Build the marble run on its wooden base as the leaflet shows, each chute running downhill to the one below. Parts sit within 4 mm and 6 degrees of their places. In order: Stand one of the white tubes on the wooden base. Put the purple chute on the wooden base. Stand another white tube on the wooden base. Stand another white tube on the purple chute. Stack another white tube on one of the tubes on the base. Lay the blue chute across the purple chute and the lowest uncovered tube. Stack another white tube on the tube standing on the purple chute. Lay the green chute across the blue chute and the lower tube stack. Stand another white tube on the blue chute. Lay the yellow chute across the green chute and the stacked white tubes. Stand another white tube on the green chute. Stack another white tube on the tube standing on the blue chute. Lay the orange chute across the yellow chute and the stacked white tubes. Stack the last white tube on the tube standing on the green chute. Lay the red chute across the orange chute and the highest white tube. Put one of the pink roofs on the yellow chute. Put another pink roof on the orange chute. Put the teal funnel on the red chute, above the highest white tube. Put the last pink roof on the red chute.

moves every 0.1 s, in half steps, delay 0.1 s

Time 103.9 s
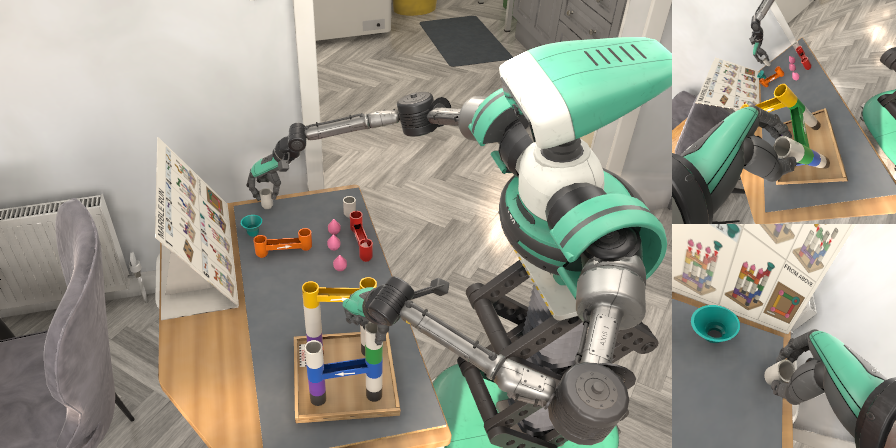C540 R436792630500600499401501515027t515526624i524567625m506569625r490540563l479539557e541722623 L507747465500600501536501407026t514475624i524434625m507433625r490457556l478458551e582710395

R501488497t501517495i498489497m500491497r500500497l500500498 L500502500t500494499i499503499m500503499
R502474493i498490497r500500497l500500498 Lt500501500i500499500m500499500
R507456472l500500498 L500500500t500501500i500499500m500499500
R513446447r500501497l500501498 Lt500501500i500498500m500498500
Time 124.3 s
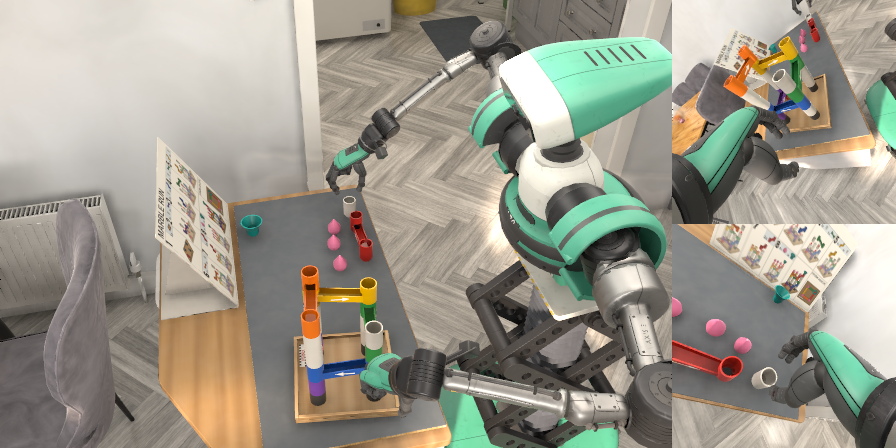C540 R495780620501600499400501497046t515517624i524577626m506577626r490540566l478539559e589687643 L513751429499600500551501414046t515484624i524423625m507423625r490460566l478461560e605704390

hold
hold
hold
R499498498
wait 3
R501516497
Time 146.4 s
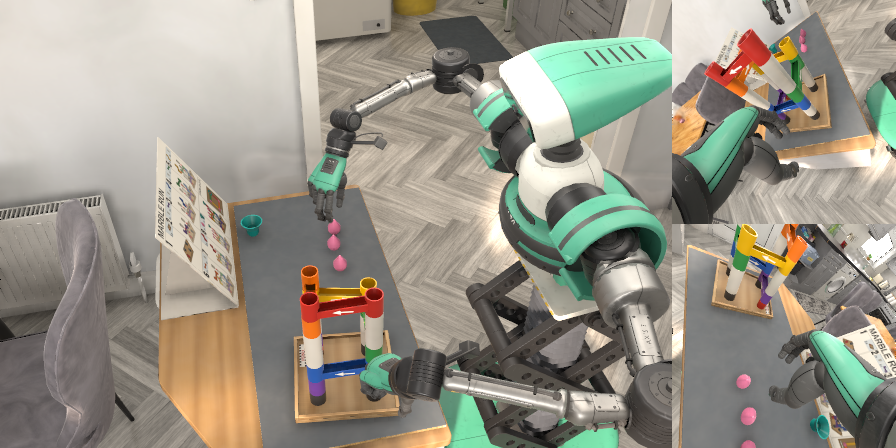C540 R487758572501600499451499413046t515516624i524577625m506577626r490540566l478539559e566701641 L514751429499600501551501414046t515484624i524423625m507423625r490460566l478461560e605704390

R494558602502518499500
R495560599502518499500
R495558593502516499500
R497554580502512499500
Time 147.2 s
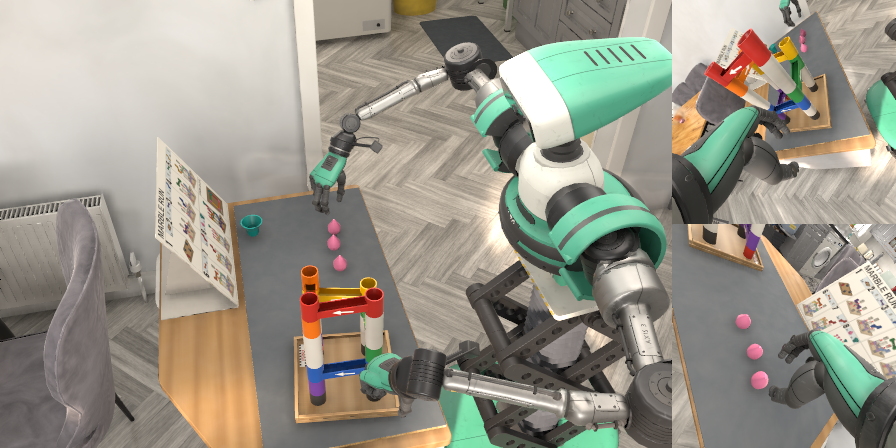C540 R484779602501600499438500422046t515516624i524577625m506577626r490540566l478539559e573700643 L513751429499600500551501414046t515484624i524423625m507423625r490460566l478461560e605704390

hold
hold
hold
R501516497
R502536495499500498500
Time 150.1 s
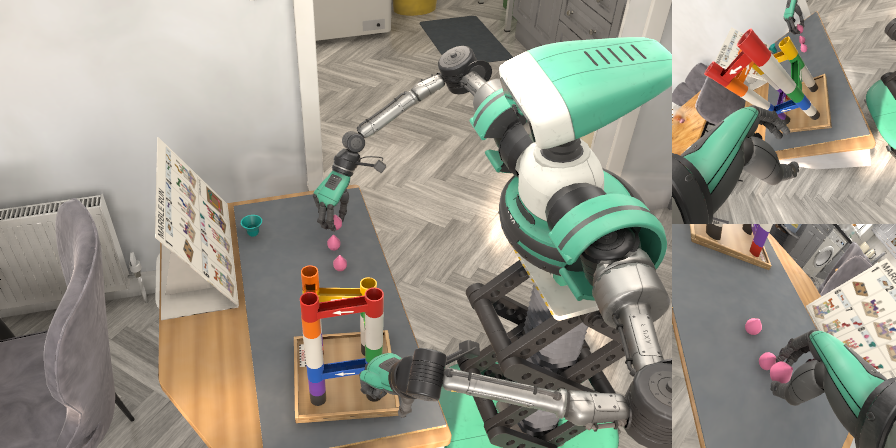C540 R488783588501600500438500422027t516524624i524566625m505566626r490540559l479540553e570702642 L514751429499600500551501414046t515484624i524423625m507423625r490460566l478461560e605704390

R516436407t501524493i498488497m500487495r500501498l500501498
R518436407t501526492i499488496r500501498
R517438405l500501499
R517438405r499501499
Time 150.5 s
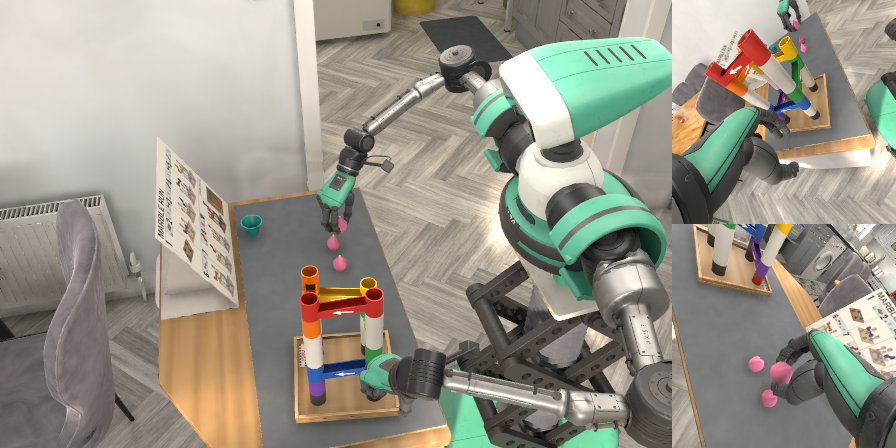C540 R491770569501600500438501422027t515524624i524565625m505566625r490542556l478541551e568702642 L513751429499600500551501414046t515484624i524423625m507423625r490460566l478461560e605704390

R517440405498500501500
R520440406e454500485
R519442404
R517440405t501523493i498490497m500488495r500501499
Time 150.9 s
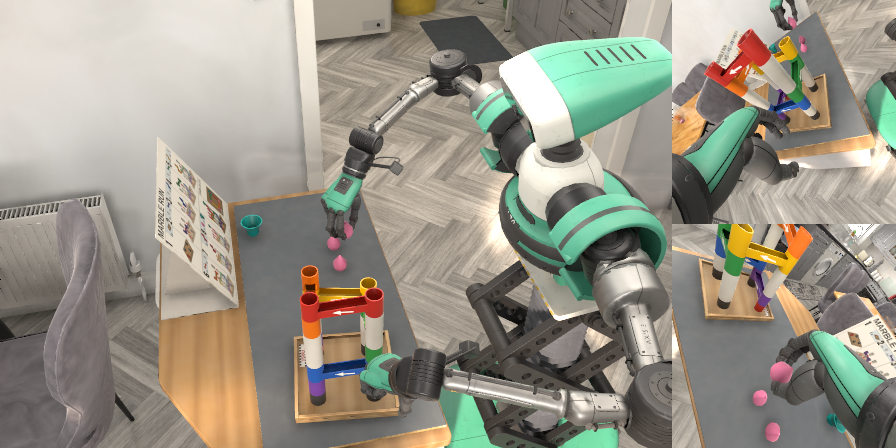C540 R495758550500600500438500422027t515524624i524565625m505566625r490542556l478542551e559702638 L513750429499600500551501414046t515484624i524423625m507423625r490460566l478461560e605704390

R519444404t501521494i498491497m500489495
R519442404t501518495i498492498m500490496
R520444402e425490450
R518446402e424484442
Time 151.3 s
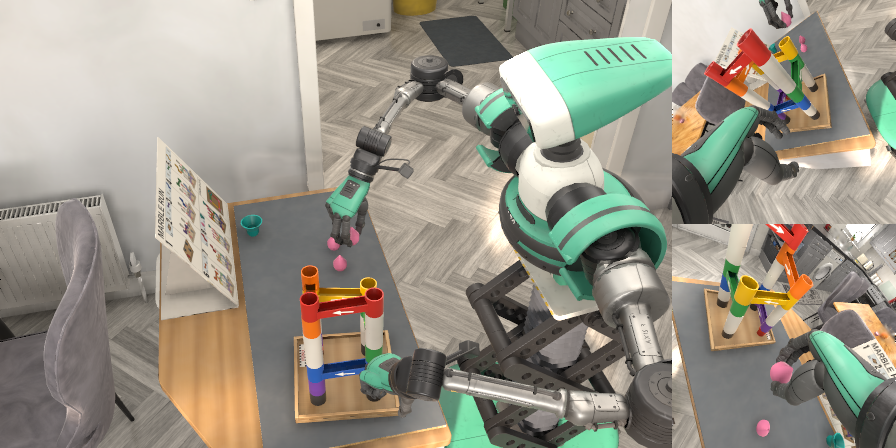C540 R499747531501600500438500422027t515524624i524566625m505566625r490543556l478542551e544702630 L513751429499600500551501414046t515484624i524423625m507423625r490460566l478461560e605704390

R518444402e423484432
R518446402e426482424
R518450402e431480420
R517450405e441474417
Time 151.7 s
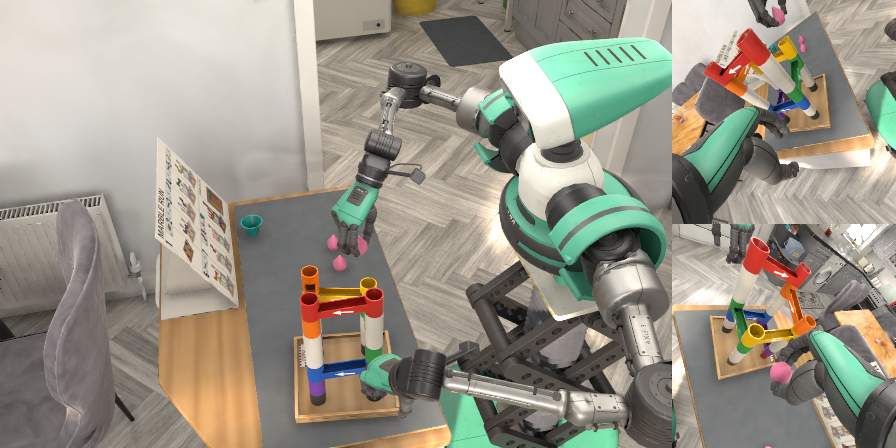C540 R503736511500600500438500422027t516524624i524566625m505566625r490543556l478542551e529698615 L513750429499600500551501414046t515484624i524423625m507423625r490460566l478461560e605704390

R519462410e450478418
R516476426e464482428
R511498447
R505512473
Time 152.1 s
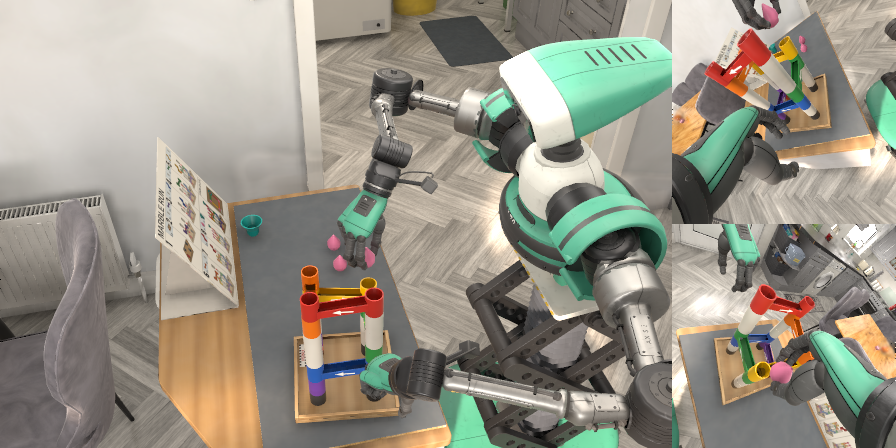C540 R506731496500600500438501422027t516524624i524566625m505566625r490543556l478542551e521694600 L514751429499600501551501414046t515484624i524423625m507423625r490460566l478461560e605704390

R501520491
R502514499
hold
hold
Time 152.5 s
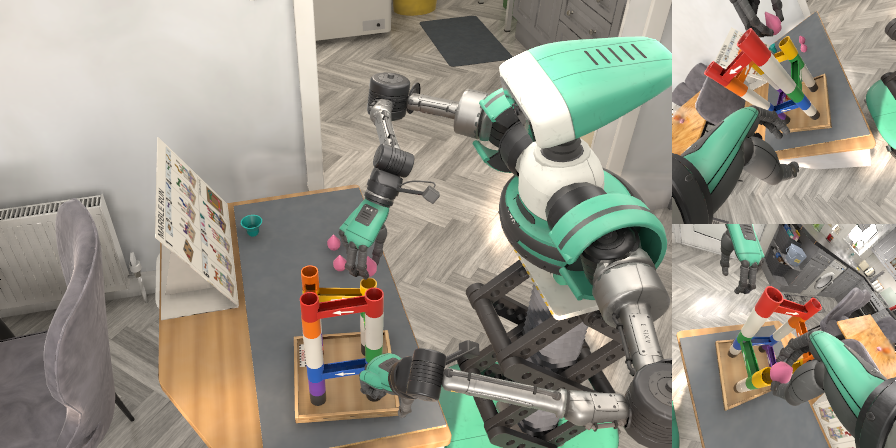C540 R506734495500600500438500422027t516524624i524566625m505566625r490543556l478542551e521696599 L513751429499600500551501414046t515484624i524423625m507423625r490460566l478461560e605704390

Rt500518495
R500502500
R499512498
R499524498
R499528498
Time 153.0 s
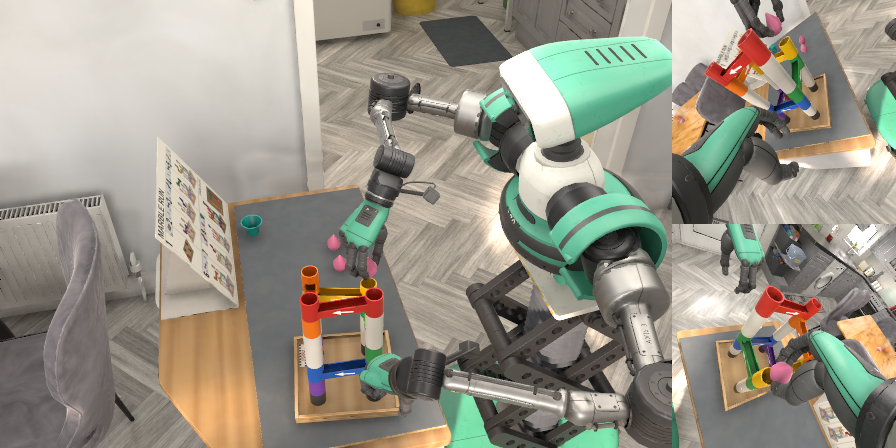C540 R506735494500600500438500422027t515524624i524566625m505566625r490543556l478542551e521697599 L513751429499600500551501414046t515484624i524423625m507423625r490460566l478461560e605704390

R499526498
R500522500
R500518500
R500514500
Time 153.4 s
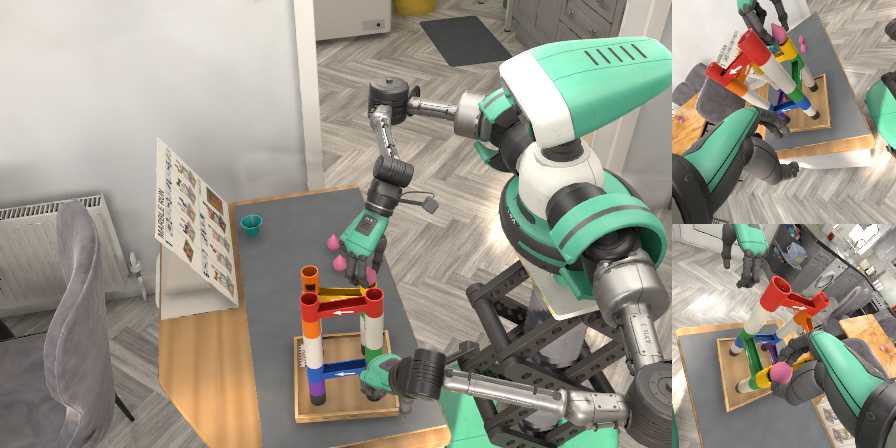C540 R506740494501600500438500422027t515524624i524566625m505566625r490543556l478542551e521699599 L513751429499600501551501414046t515484624i524423625m507423625r490460566l478461560e605704390

R500514500
R500512500
R500510500
hold
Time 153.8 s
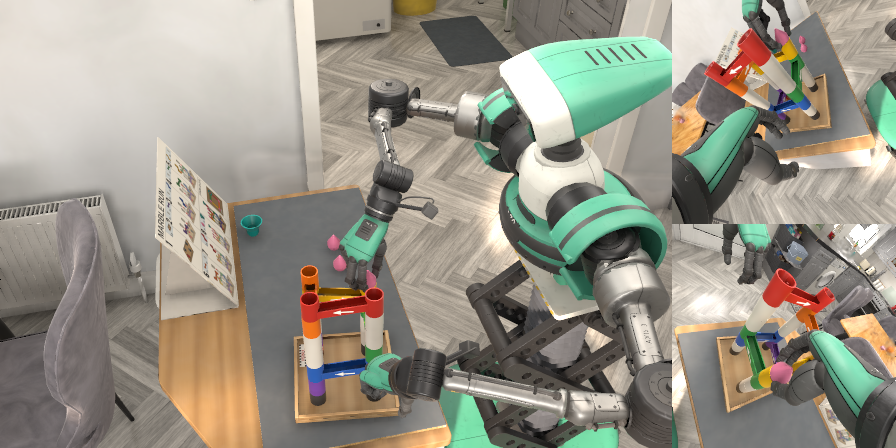C540 R506743494500600500438500422027t515524624i524566625m505566625r490543556l478542551e521700599 L513751429499600500551501414046t515484624i524423625m507423625r490460566l478461560e605704390

Rt499521495i498491497m501489496
Rt500523494i498489497
Rt500526493m500487495
Rt500520495i499491497m500490496
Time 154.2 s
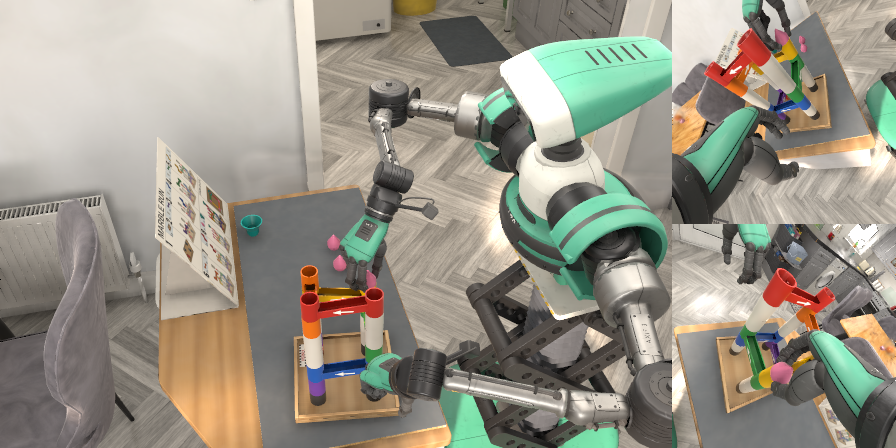C540 R506743494500600499438500422027t515523624i523565625m507566625r490543556l478542551e521700599 L514751429499600500551501414046t515484624i524423625m507423625r490460566l478461560e605704390

Rt500507499i500497499m500497499
Rt500499500i500501500m500501500
R500502500t500498500i500502500m500501500
Rt500498500i499502500m500502500
R501500502t500498500i499502500m500502500
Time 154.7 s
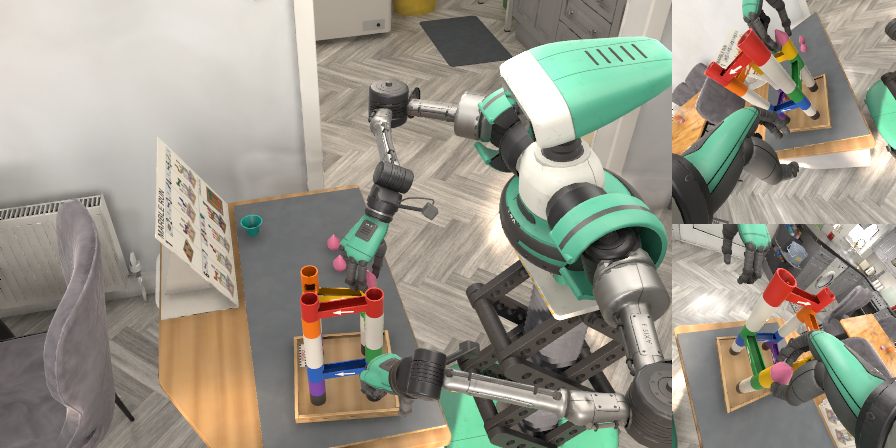C540 R506743494500600500438500422032t515521624i524568625m506567625r490543556l478542551e521700599 L513751429499600501551501414046t515484624i524423625m507423625r490460566l478461560e605704390

R503496501t500495500i500506500m500508500r500499501l500499501
R502486499t500494500i500508500m500508500r500499502l500500503
R501472502t500497500r500500505l501498505
R498460511r500499504l500499503e504478511
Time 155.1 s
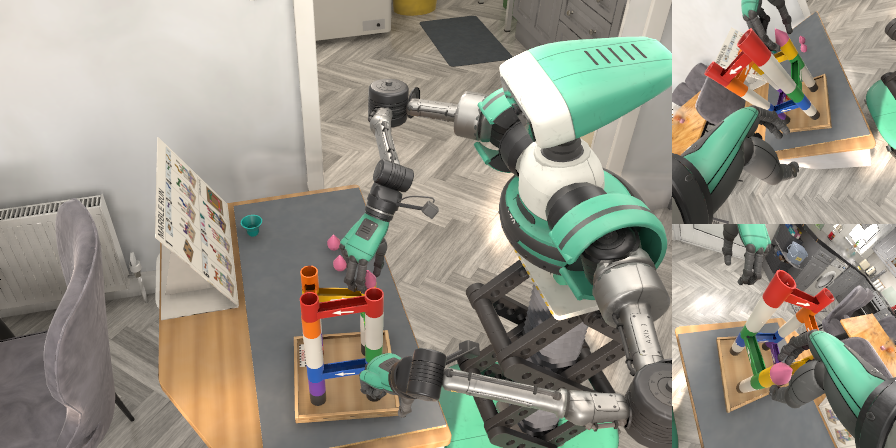C540 R506741494500600500438500422045t515516624i523575625m506575625r490542558l478541553e521699599 L513751429499600501551501414046t515484624i524423625m507423625r490460566l478461560e605704390

R492454526i500502500m500502500r500498507l501498505e511474524
R488468555r500499505
R481488583r500499505l501499504
R479512601r500500502
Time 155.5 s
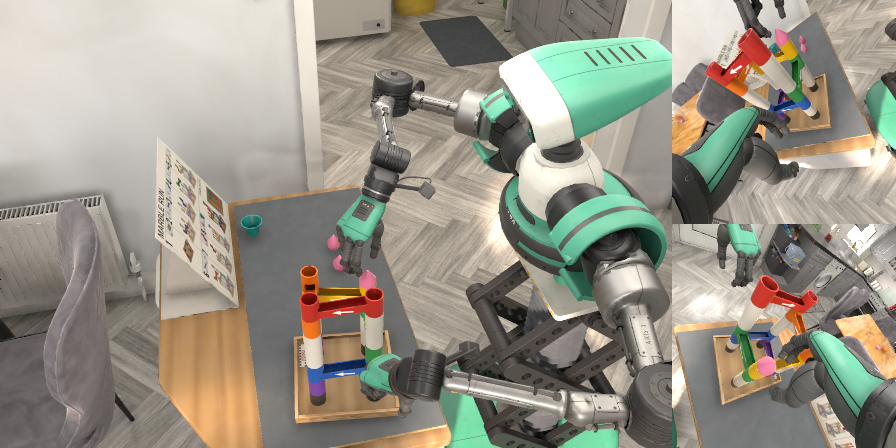C540 R504735504500600500438500422046t515516624i523577625m506577625r490540565l479539559e525697609 L513751429499600501551501414046t515484624i524423625m507423625r490460566l478461560e605704390

R476524606
R476536606
R476542604
R479546603
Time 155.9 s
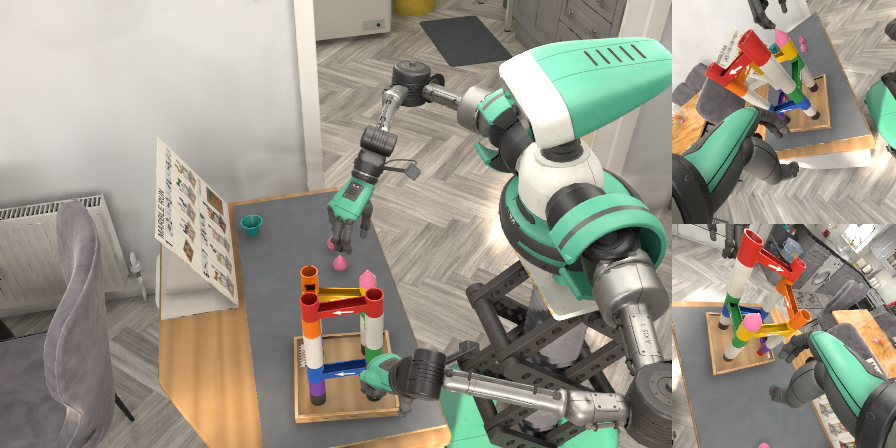C540 R499741525500600499438500422046t515516624i523577625m506577625r490540566l479539560e539701626 L513751429499600501551501414046t515484624i524423625m507423625r490460566l478461560e605704390

R479550601
R478556599
R477560595
R480566592
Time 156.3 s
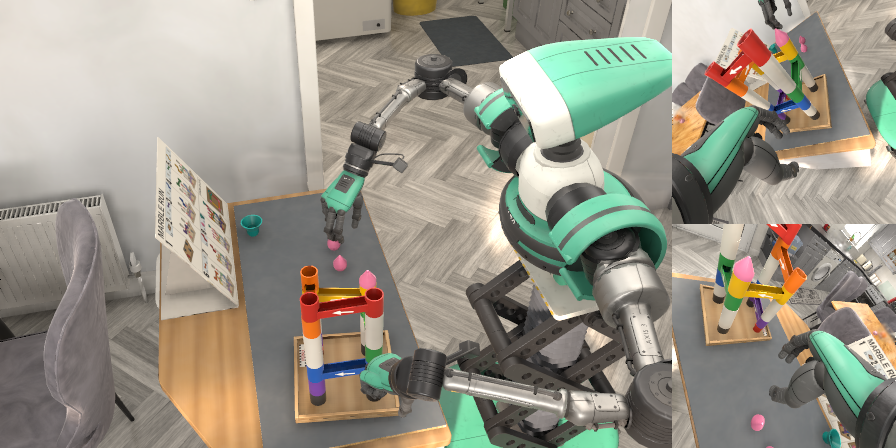C540 R494752545500600499438500422046t515516624i523577625m506577625r490540566l479539560e554703636 L514750429499600501551501414046t515484624i524423625m507423625r490460566l478461560e605704390

R482570587
R483578578
R484582567502500499500
R488578549
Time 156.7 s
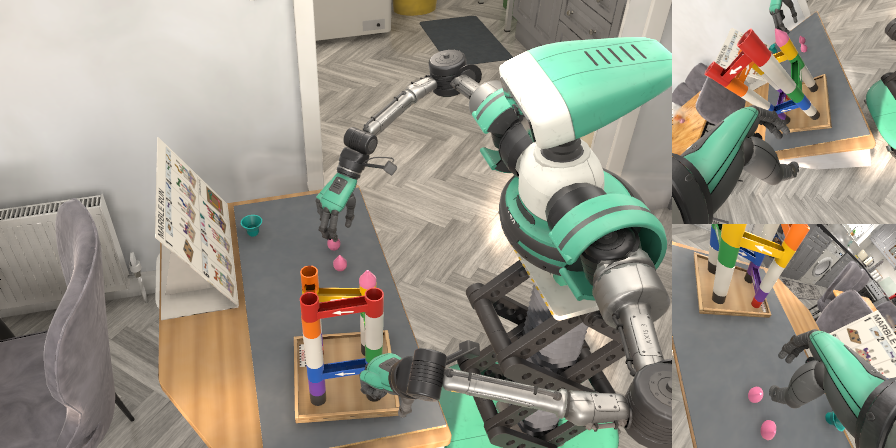C540 R490768561501600499438500421046t515516624i523577625m506577625r490540566l479539560e562703640 L514750429499600501551501414046t515484624i524423625m507423625r490460566l478461560e605704390

R492568532
R498550513
R501532504
R500512500
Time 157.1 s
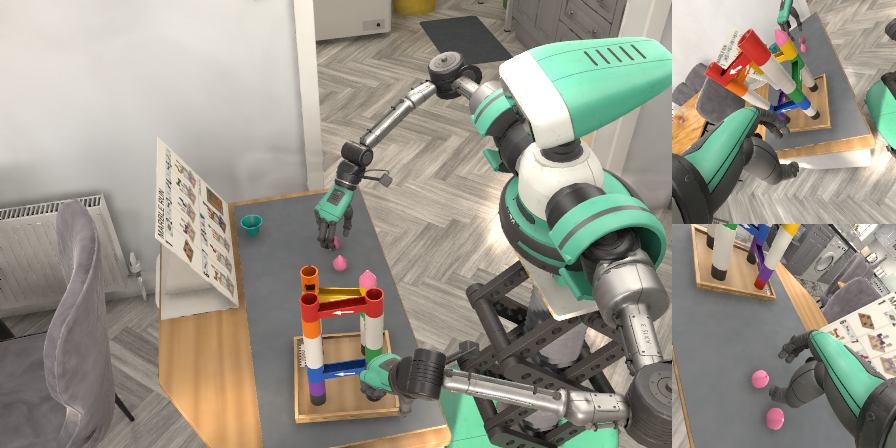C540 R489779565501600500438500421046t515516624i523577625m506577625r490540566l479539560e562705640 L513751429499600500551501414046t515484624i524423625m507423625r490460566l478461560e605704390

R500504500
hold
hold
R501516497
R502534495
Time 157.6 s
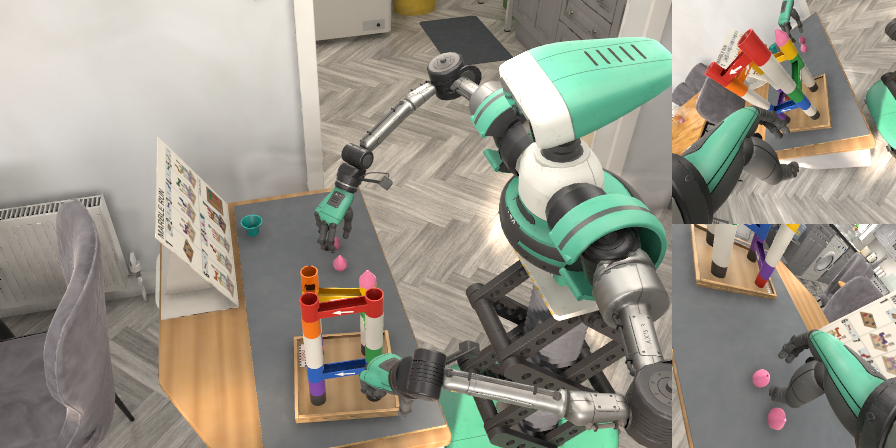C540 R489780565501600500438500422046t515516624i523577625m506577625r490540566l479539560e561705639 L514750429499600500551501414046t515484624i524423625m507423625r490460566l478461560e605704390

R502554495
R501564497e480510490
R502562499
R500550500499500503500t500503500i500498500m500497500
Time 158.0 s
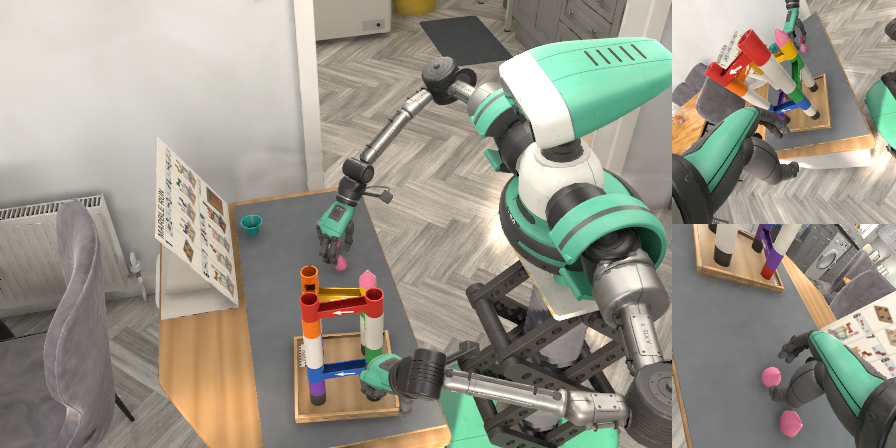C540 R489792564501600500438500422046t515516624i523577625m506577625r490540566l479539560e558708637 L513750429499600500551501414046t515484624i524423625m507423625r490460566l478461560e605704390

R502538499t500505500i500496500m500495500
R500522500t500505500m500495500
R500510500t500505500i500496500m500495500
Rt500504500i500496500m500495500
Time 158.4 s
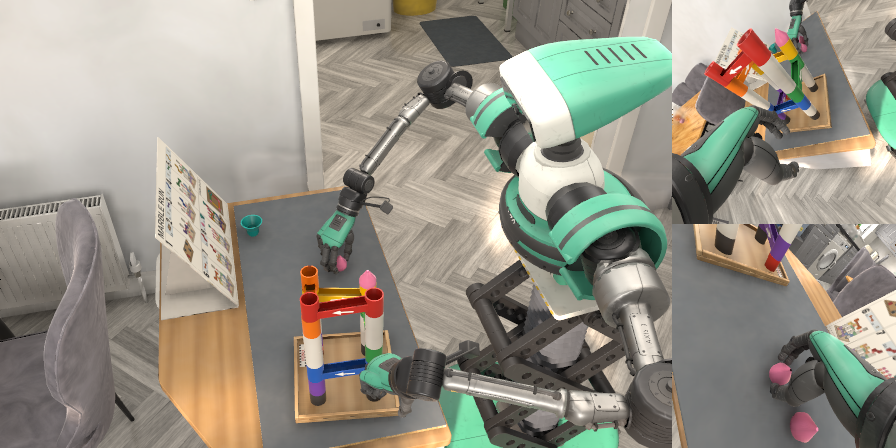C540 R489798564501600499438500422036t515521624i523573625m506572625r490540566l479539560e556709636 L513751429499600500551501414046t515484624i524423625m507423625r490460566l478461560e605704390

Rt500504500i500496500m500495500
Rt500504500i500496500m500495500
Rt500499500i500496500m500500499
Rt500499500m500501500
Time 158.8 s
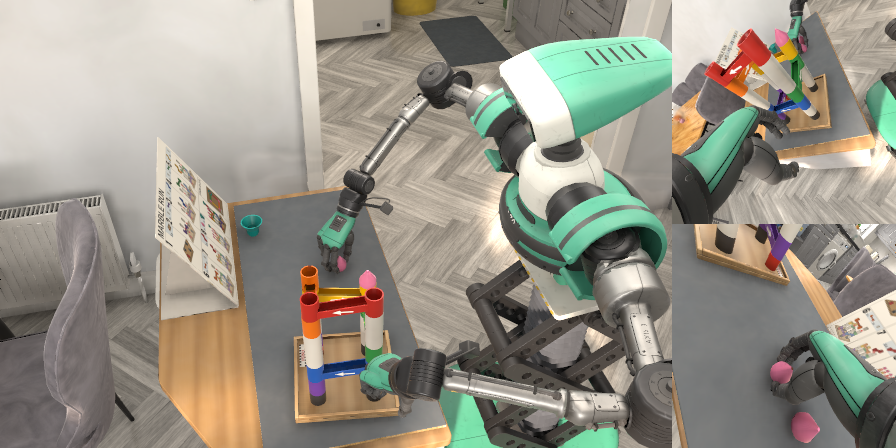C540 R490798564500600499438500422031t515523625i523568625m506569626r490540566l479539560e556709636 L513751429499600500551501414046t515484624i524423625m507423625r490460566l478461560e605704390

Ri500496500
Rt500506499i500499500m500498500
Rt501515497i500496499m500494498r500500498l500501498
Rr500500497l501500497
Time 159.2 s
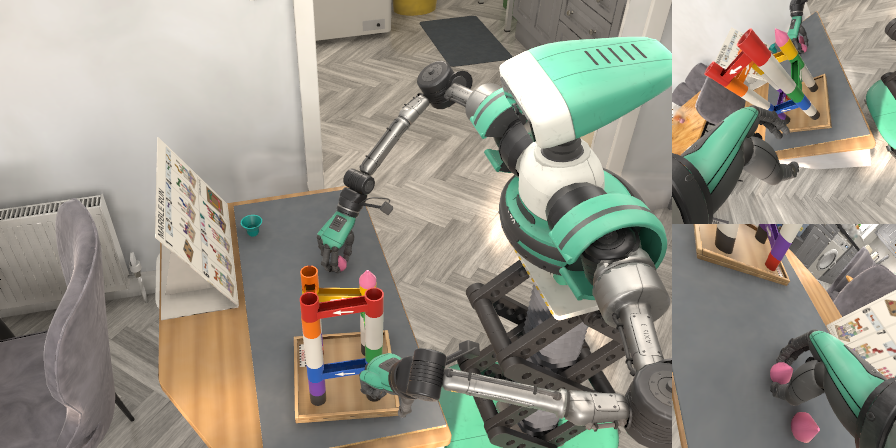C540 R490798564500600499438500422029t515524624i524567625m506569625r490540565l479539559e556709636 L513751429499600500551501414046t515484624i524423625m507423625r490460566l478461560e605704390

R500498500t502515496i499494498m500493497
R500486500t502516496i499492498m499492497r500500497l501501497
R499472496t502517495m499491497r500500497l501500498
R496450482l500500498
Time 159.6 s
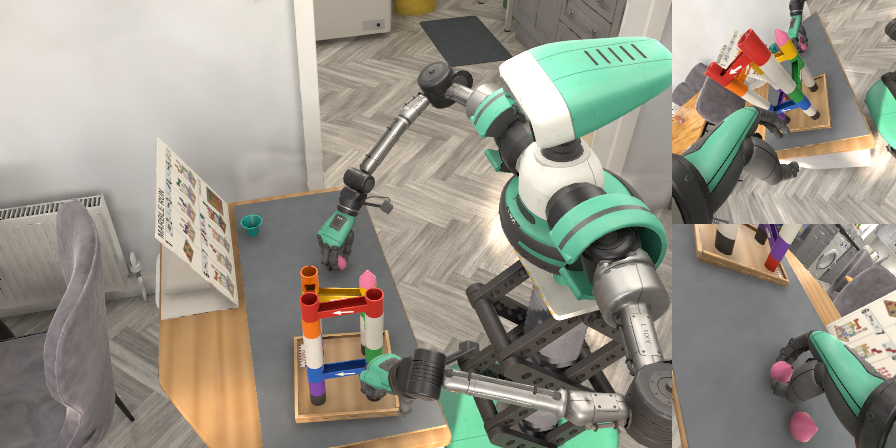C540 R489795564500600499438499422027t515526624i524567625m506569625r490540562l479540555e557709637 L513751429499600500551501414046t515484624i524423625m507423625r490460566l478461560e605704390

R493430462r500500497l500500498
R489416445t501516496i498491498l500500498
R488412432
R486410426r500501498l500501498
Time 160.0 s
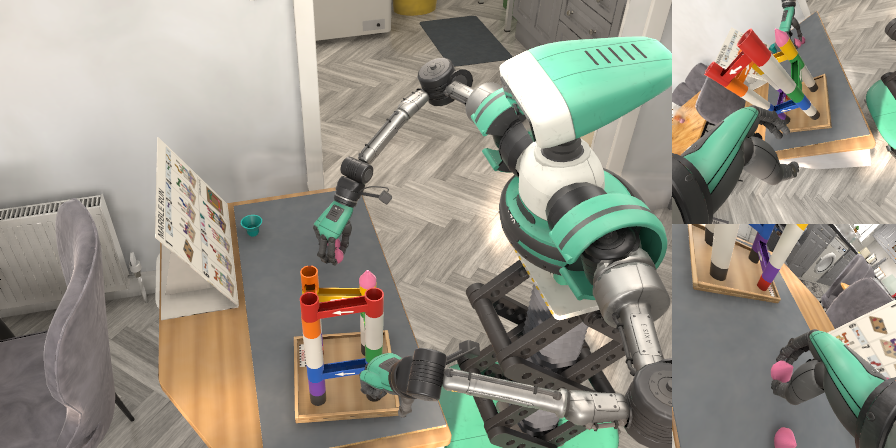C540 R488780554500600499438500422027t515526624i523567625m506569625r490540559l479540553e554707636 L514751429499600500551501414046t515484624i524423625m507423625r490460566l478461560e605704390

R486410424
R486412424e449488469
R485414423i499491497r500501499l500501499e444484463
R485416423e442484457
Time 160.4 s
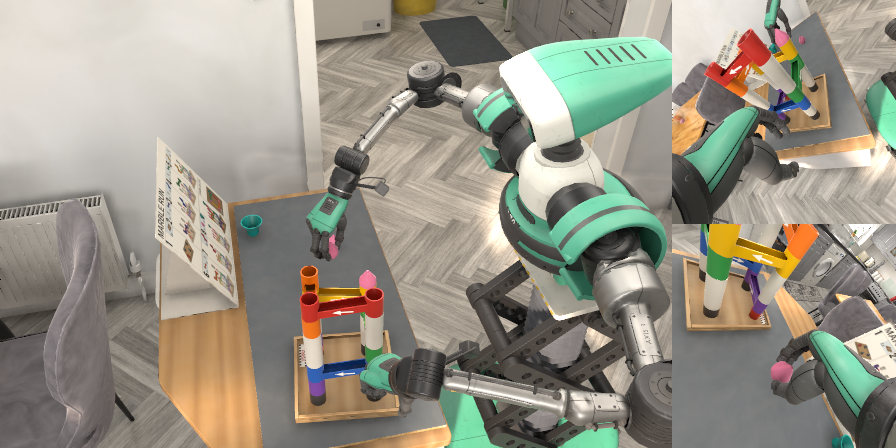C540 R485762539500600500438500422027t515526624i523567625m506568625r490541557l478541552e545705630 L513751429499600500551501414046t515484624i524423625m507423625r490460566l478461560e605704390

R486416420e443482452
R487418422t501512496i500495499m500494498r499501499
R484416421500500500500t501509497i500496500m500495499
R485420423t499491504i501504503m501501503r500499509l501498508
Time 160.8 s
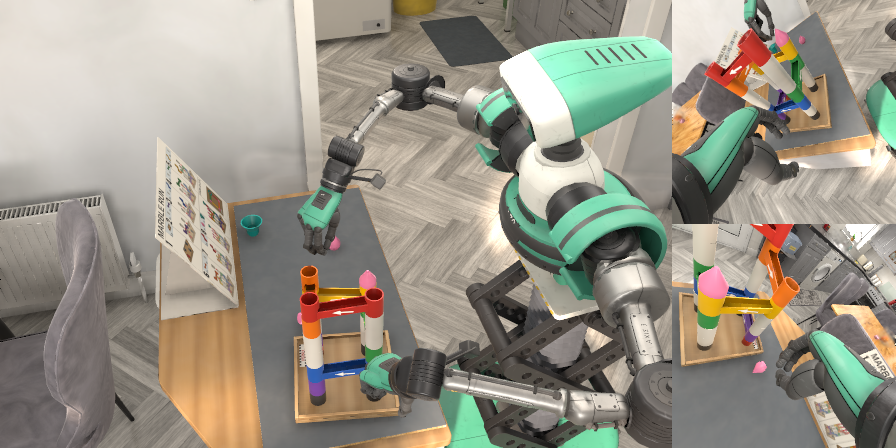C540 R482745523501600500438500422000t517544619i523557623m506558622r490542556l478541551e533701619 L514751429499600500551501414046t515484624i524423625m507423625r490460566l478461560e605704390

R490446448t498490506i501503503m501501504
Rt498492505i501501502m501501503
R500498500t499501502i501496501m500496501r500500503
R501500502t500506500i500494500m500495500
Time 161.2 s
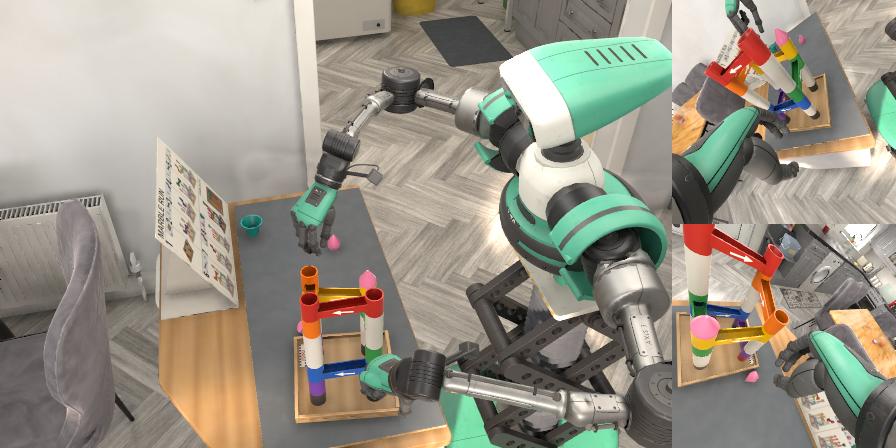C540 R481738516501600500438500422008t515536625i524559626m507558625r490541565l479539559e529699614 L513751429499600501551501414046t515484624i524423625m507423625r490460566l478461560e605704390

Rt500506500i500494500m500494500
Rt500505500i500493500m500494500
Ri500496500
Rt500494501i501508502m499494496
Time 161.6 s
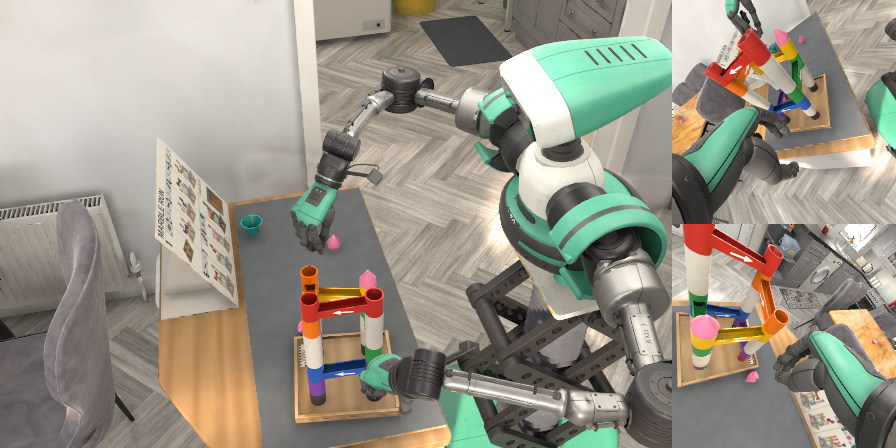C540 R481739516500600500438500422000t515541625i524552626m507552626r490540566l479539559e529699614 L513751429499600501551501414046t515484624i524423625m507423625r490460566l478461560e605704390

Rt500476503i500526504m498487481
Rt499466502i495543501m499487462
Rt501462499i493542496m500495459
Rt500466495i492529495m501503471
